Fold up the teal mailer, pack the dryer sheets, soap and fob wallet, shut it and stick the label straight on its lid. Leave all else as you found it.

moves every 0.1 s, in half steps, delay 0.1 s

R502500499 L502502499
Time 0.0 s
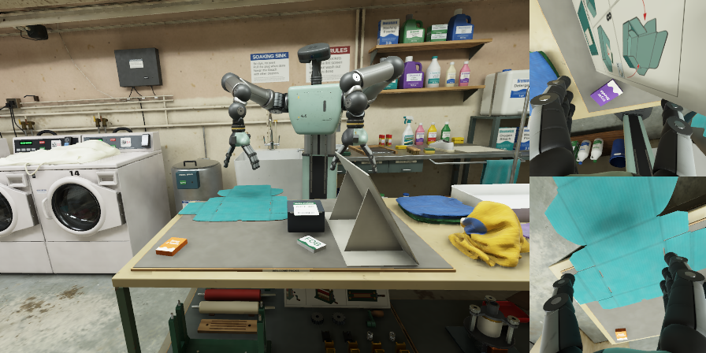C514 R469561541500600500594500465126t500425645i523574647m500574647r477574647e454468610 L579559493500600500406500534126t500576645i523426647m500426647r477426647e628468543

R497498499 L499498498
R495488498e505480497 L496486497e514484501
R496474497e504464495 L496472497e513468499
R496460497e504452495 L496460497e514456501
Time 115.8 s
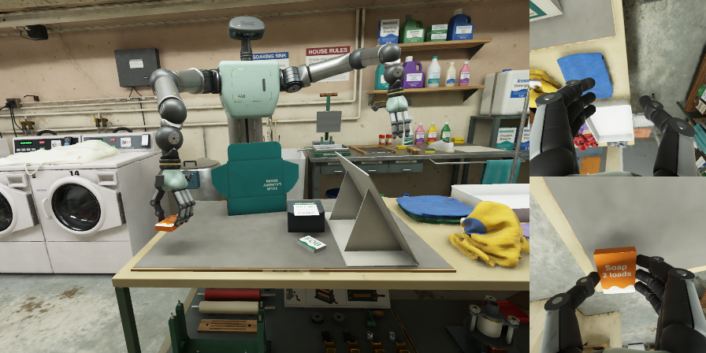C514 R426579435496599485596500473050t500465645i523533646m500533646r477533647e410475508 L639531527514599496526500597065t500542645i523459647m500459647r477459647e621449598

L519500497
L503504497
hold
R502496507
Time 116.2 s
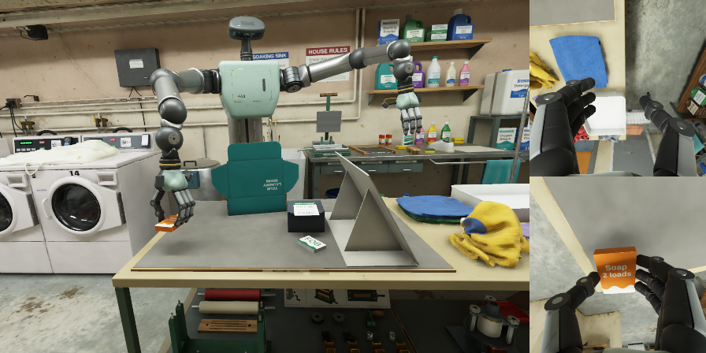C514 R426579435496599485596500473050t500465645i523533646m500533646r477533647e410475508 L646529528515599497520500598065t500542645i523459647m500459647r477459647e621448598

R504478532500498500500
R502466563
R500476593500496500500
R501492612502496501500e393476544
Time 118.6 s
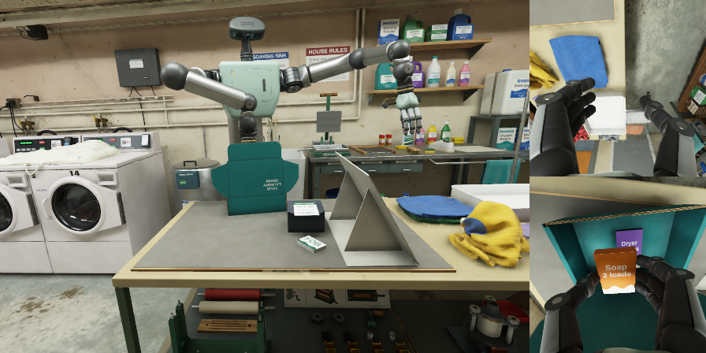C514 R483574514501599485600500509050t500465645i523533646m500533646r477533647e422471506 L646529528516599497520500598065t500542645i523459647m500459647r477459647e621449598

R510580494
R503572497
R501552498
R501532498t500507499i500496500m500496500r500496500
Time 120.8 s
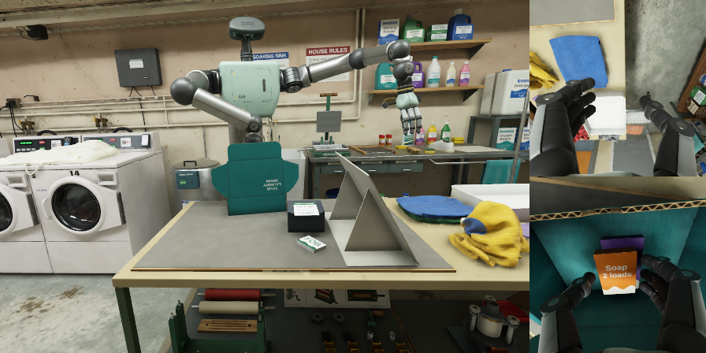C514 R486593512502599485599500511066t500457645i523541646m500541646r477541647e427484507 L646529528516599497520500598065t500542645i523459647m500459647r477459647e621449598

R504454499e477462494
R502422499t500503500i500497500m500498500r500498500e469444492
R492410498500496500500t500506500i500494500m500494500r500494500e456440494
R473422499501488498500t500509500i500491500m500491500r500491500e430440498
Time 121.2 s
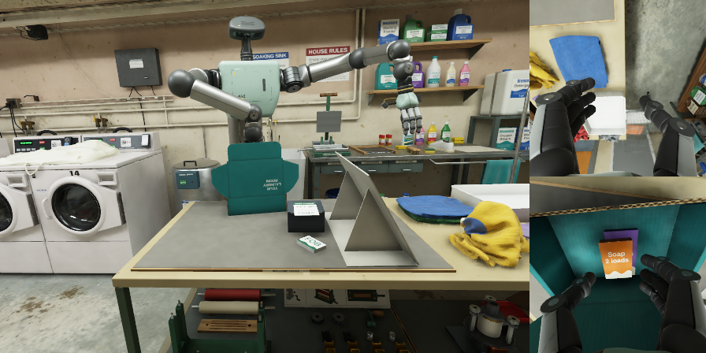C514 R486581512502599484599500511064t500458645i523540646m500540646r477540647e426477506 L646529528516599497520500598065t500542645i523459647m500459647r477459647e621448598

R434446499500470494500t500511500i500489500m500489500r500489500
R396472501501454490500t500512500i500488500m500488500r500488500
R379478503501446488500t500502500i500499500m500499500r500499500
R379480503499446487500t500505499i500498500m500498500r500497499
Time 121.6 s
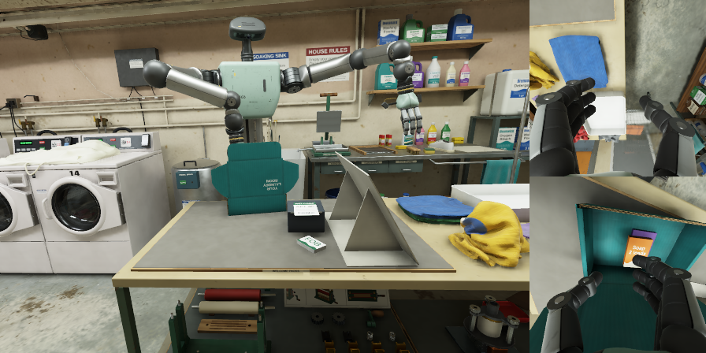C514 R469569513512598486593494536041t500469645i523528646m500528647r477528647e403468509 L646529528515599497520500598065t500542645i523459647m500459647r477459647e621449598

R377480502499444489500t500502500i500498500m500498500r500497500e302488620
R379480503499444489500t500505500i500495500m500495500r500495500
R379478503499444487500t500505500i500495500m500495500r500495500
R377480502501444488500t500502500i500499500m500499500r500499500
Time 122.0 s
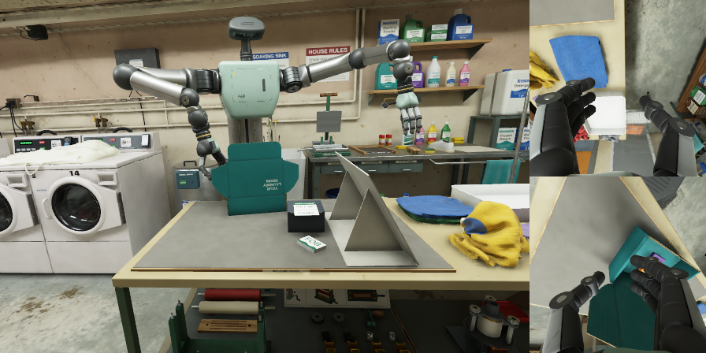C514 R442564514525596493570487570036t500472645i523526646m500526647r477525647e365465530 L646529528515599497520500598065t500542645i523459647m500459647r477459647e621449598

R375480501501444490500m500499500r500499500
R394484500500452492500t500501500i500499500
R440492498500472494500t500505499i500497500m500497500r500497500
Rt500501500i500498500m500498500r500499500
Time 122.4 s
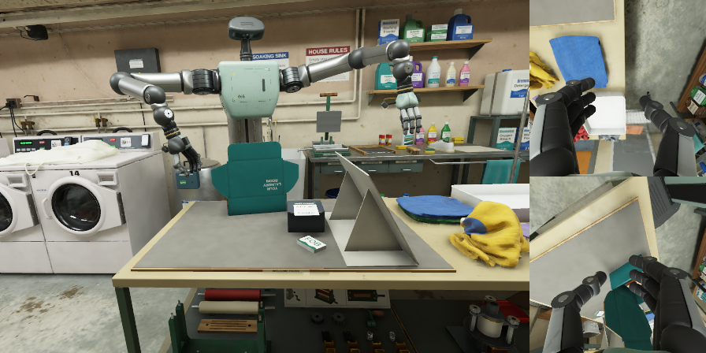C514 R418560515534594503539483591032t500474645i523524646m500525647r477524647e347468557 L646529528516599496520500598065t500542645i523459647m500459647r477459647e621449598

R503502497m500499500
hold
B500500499
R502502499 B500500493
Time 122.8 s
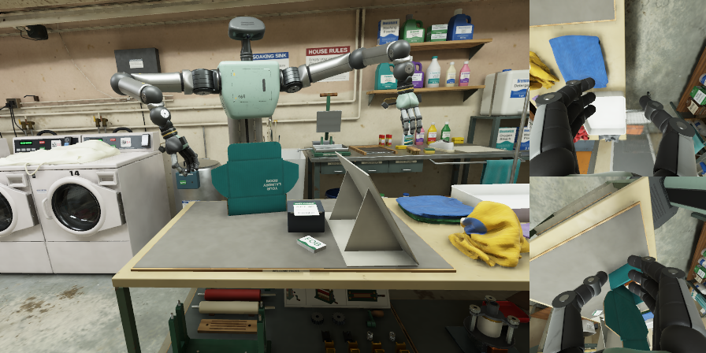C514 R418559515535594504537483591029t500476645i523523646m500523647r477523647e346468559 L646529528516599497520500598065t500542645i523459647m500459647r477459647e621449597

B500501483
B500501472
B500502462
B499502452
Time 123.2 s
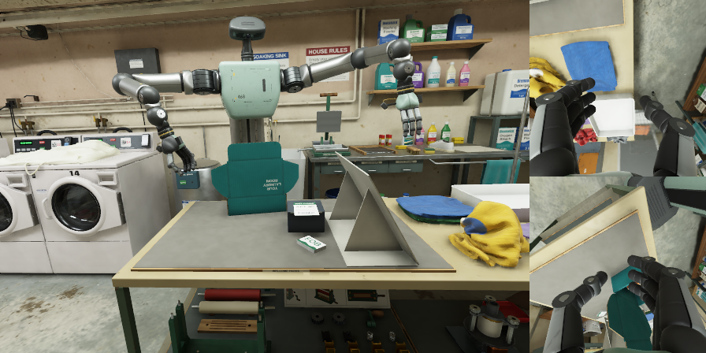C514 R412560518534594502543483589029t500476645i523523646m500523647r477523647e342468566 L641530517515599496526500597065t500542645i523459647m500459647r477459647e619449591

B499502442
B500500435
B501500429
B501500423
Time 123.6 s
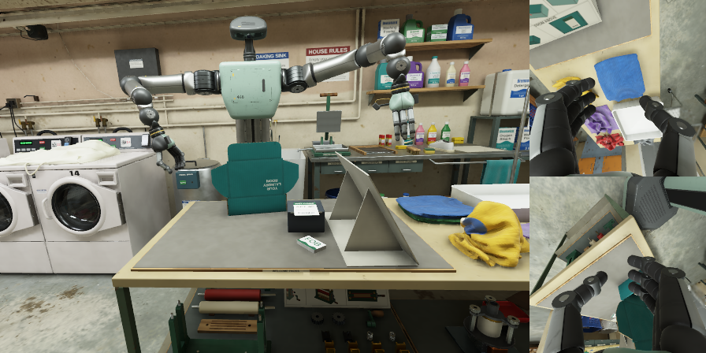C514 R395560532534594496558483579029t500476645i523523646m500523647r477523647e335469592 L621530490514599493543500591065t500542645i523459647m500459647r477459647e614448570

B501501421
B501502422
B501503422
B500503424
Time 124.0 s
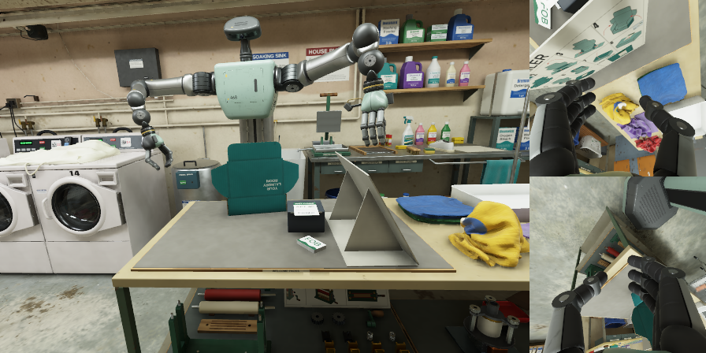C514 R375560555532594488575482563029t500476645i523523646m500523647r477523647e332469627 L584530460512599490563500578065t500542645i523459647m500459647r477459647e598448540

B501503426
B502504426
B500504436
B499502446
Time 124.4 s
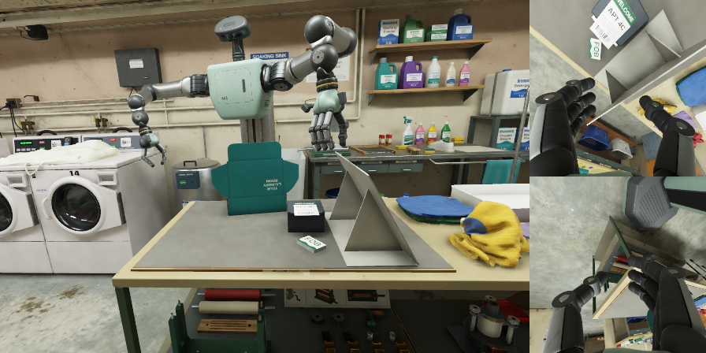C514 R361561578530594481587482545030t500476645i523523646m500523647r477523647e337469661 L543529441511599488578499562065t500542645i523459647m500459647r477459647e579448517

B499501455
B499500465
B500499474
B501499486
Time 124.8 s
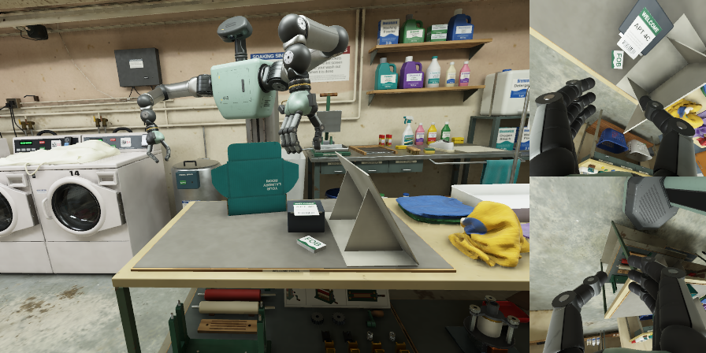C514 R360560594526594477592483534030t500476645i523523646m500523647r477523647e346469681 L523529434508599486586500552065t500542645i523459647m500459647r477459647e565449505

hold
hold
hold
hold
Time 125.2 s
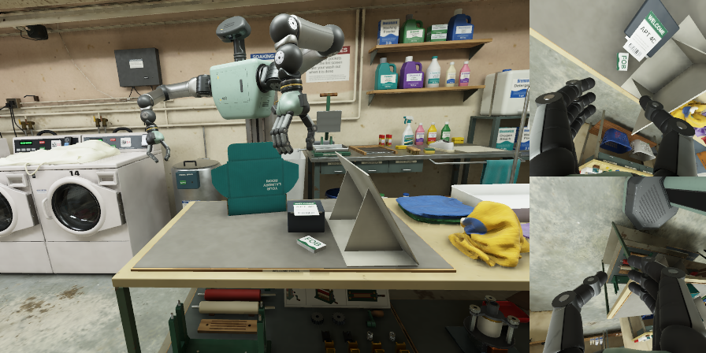C514 R359560596526594477593483532030t500476645i523523646m500523647r477523647e347469685 L520529434508599486586500550065t500542645i523459647m500459647r477459647e561449502

hold
hold
hold
hold
L511552495504498502500r500501500
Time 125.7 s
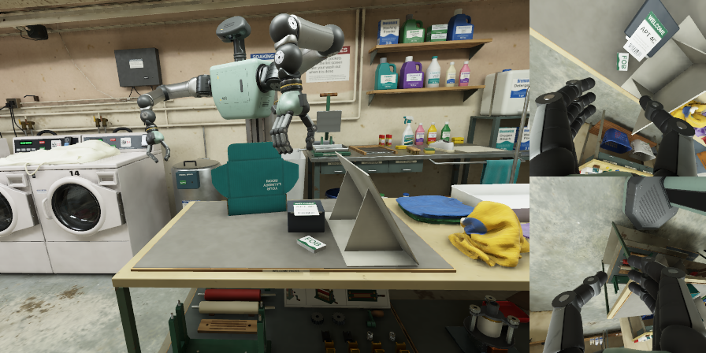C514 R359560596526594477593483532030t500476645i523523646m500523647r477523647e347469685 L520529434508599486586500550065t500542645i523459647m500459647r477459647e562449502

L519602490508496504500
L525626486509496506500
L523620485509496506500
L525620486509496506500e436546468
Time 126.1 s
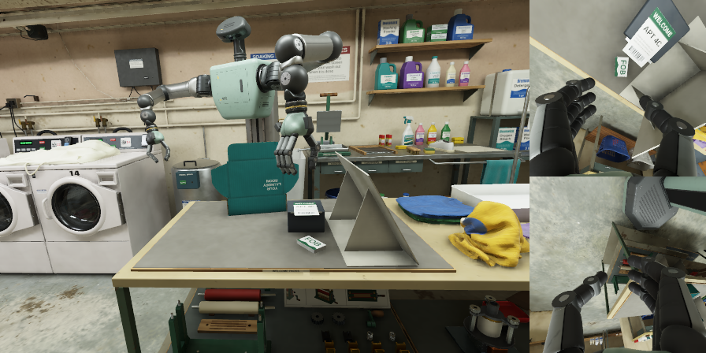C514 R359560596526594477593483532030t500476645i523523646m500523647r477523647e347469684 L523546432506599491585500552065t500542645i523459647m500459647r477460647e559456500

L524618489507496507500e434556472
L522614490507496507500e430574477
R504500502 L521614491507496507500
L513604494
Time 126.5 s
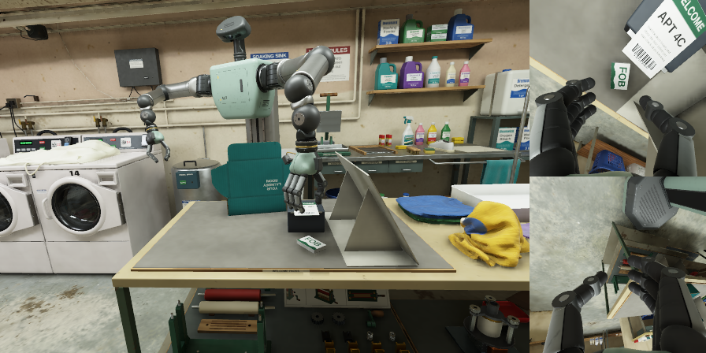C514 R359560596526594477593483532030t500476645i523523646m500523647r477523647e347469685 L527572429501600498583500555065t500542645i523459647m500459647r477460647e550468496

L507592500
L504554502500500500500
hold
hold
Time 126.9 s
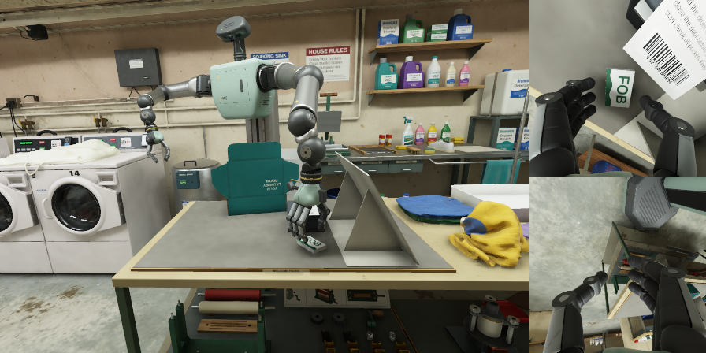C514 R359560596526594477593483532030t500476645i523523646m500523647r477523647e347469685 L529590428500600501583500556065t500542645i523459647m500459647r477460647e541481494

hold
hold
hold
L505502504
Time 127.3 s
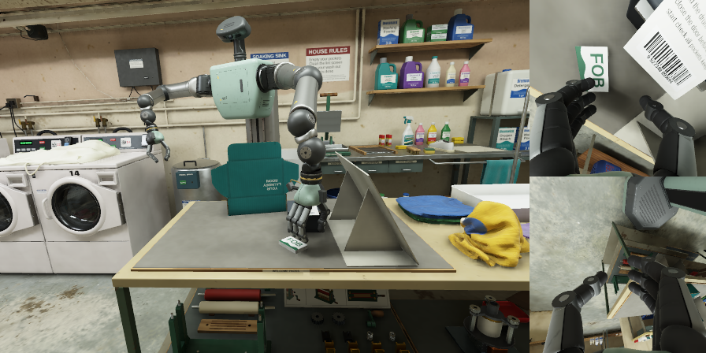C514 R359560596526594477593483532030t500476645i523523646m500523647r477523647e347469685 L528590428500600500583500556065t500542645i523459647m500459647r477460647e541481494

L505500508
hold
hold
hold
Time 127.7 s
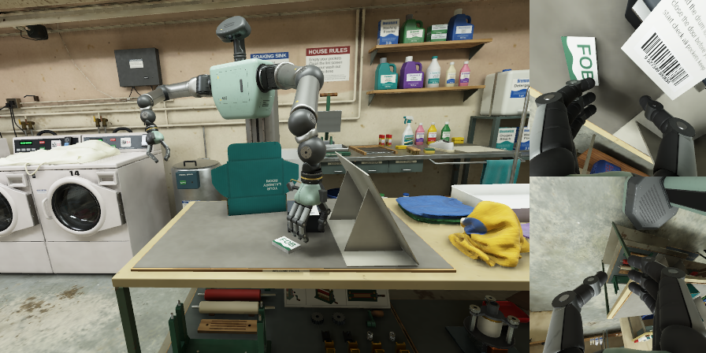C514 R359560596526594477593483532030t500476645i523523646m500523647r477523647e347469685 L529590428500600500583500556065t500542645i523459647m500459647r477460647e542481494

hold
L468502502
L432502502500498500500
L414502504
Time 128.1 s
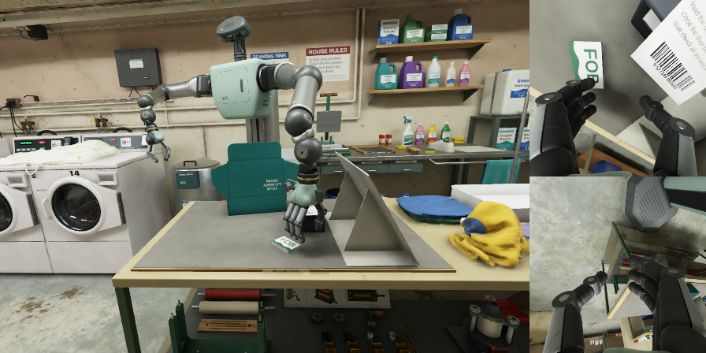C514 R359560596526594477593483532030t500476645i523523646m500523647r477523647e347469685 L524590428500600500583500556065t500542645i523459647m500459647r477460647e541481494

L420502505500498500500
L453500505
L491500504
hold
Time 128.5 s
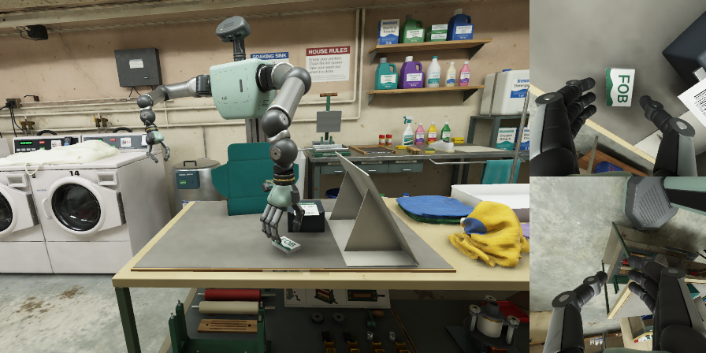C514 R358560596526594477593482532030t500476645i523523646m500523647r477523647e347469685 L510590428500600500582500557065t500542645i523459647m500459647r477460647e532482493

hold
L507522507500494500500
L508542509500490500500
L507544510
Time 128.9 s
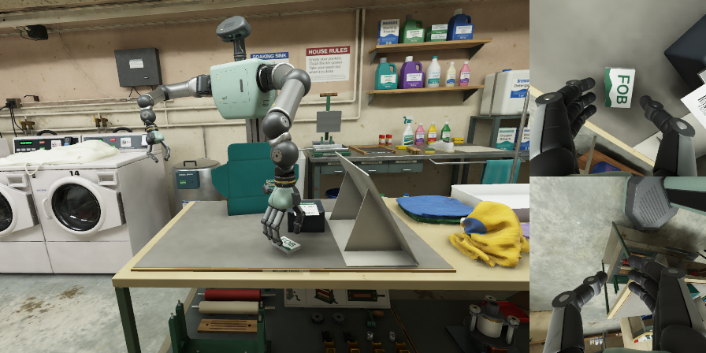C514 R359560596526594477593483532030t500476645i523523646m500523647r477523647e347469685 L511593428500600500580500559065t500542645i523459647m500459647r477460647e531483493

L504534507
L504520507e456518502
Le467506500
Lr500499500
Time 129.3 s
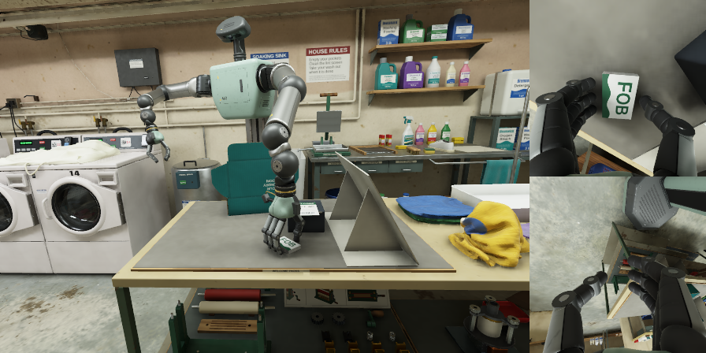C514 R359560596526594477593483532030t500476645i523523646m500523647r477523647e347469685 L511598428500600500580500560064t500542645i523460647m500460646r477460646e527488494

Lt500498500i500502500m500502500r500502500
Lt500495500i500505500m500505500r500505500
hold
Lt500495500i500505500m500505500r500505500
Lt500495500i500505500m500505500r500505500
Lt500495500i500505500m500505500r500505500
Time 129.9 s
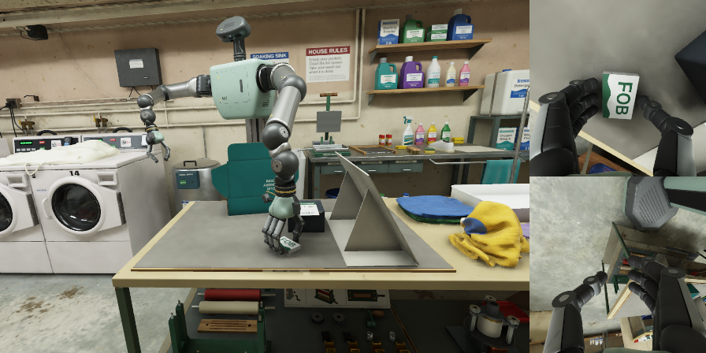C514 R359560596526594477593483532030t500476645i523523646m500523647r477523647e347469685 L510598428500600500580500560058t500539645i523464647m500463647r477463646e527488493

Lt500495500i500505500m500505500r500505500
Lt500495500i500505500m500505500r500505500
Lt500495500i500505500m500505500r500505500
Lt500495500i500505500m500505500r500505500
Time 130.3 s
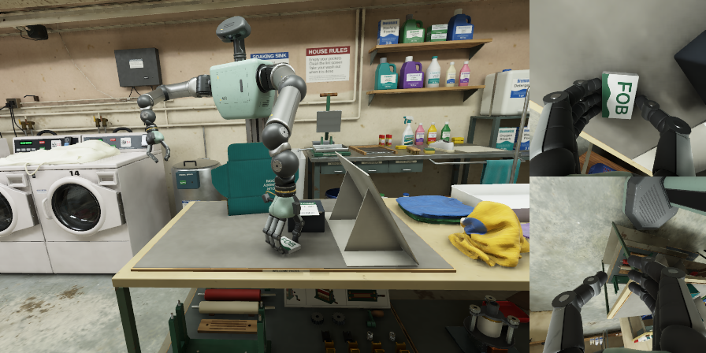C514 R359560596526594477593483532030t500476645i523523646m500523647r477523647e347469685 L511598428500600500580500560051t500536645i523469647m500467647r477466647e527488493

Lt500495500i500505500m500505500r500505500
Lt500498500i500501500m500505500r500505500
Lt500499500m500505500r500505500
Lm500501500r500505500
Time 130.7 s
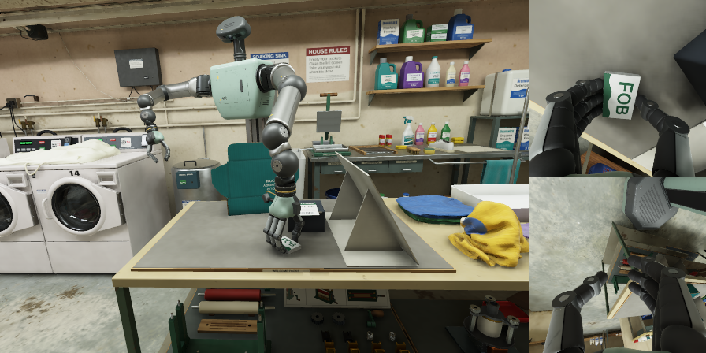C514 R359560596526594477593483532030t500476645i523523646m500523647r477523647e347469685 L511598428500600500580500560046t500535645i523472647m500471647r477470647e527488494

Lt500496499i500502499m500501499r500501499
Lt500492498i500504499m500503499r500502499
Lt500488498i500505499m500505499r500504499
Lt500489498i500505499r500505499
hold
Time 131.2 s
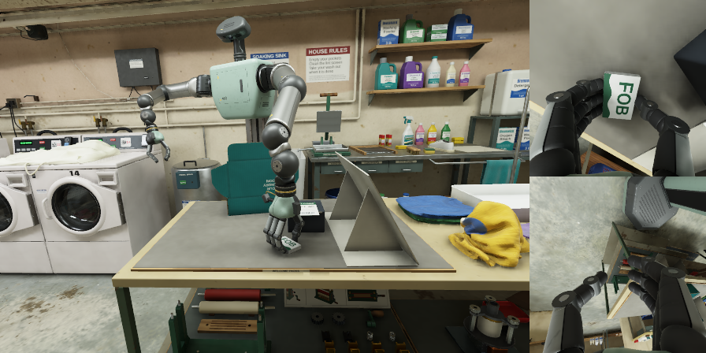C514 R359560596526594477593483533030t500476645i523523646m500523647r477523647e347469685 L511598428500600500580500560044t500533645i523473646m500472646r477471646e527488494

Li500506499m500506499r500506499
L504500507
L504478507
L505448504
L505418504
L503404505
